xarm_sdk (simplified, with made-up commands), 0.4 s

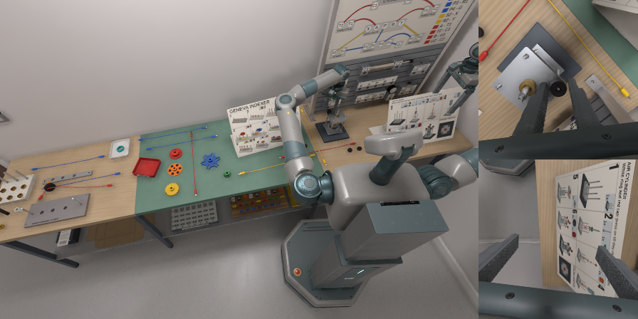R 484 -472 346, 0 0 -100, 100 0 0, 128. L 662 -25 157, 0 0 -100, 46 89 0, 34. Base. Camera -378 445 1192, 58 6 -82, -2 -100 -8
right.set_servo_cartesian([483.8, -472.5, 346.2, -179.7, 0.0, 90.0])
right.set_gripper_position(850)
left.set_servo_cartesian([661.5, -25.0, 157.3, -180.0, 0.1, 152.8])
left.set_gripper_position(223)
base.move(0.0, 0.0, 0.0)

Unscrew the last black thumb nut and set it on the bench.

right.set_servo_cartesian([483.8, -472.4, 346.2, -179.7, 0.0, 90.0])
left.set_servo_cartesian([661.5, -25.1, 157.3, -180.0, 0.1, 152.7])
left.set_gripper_position(0)
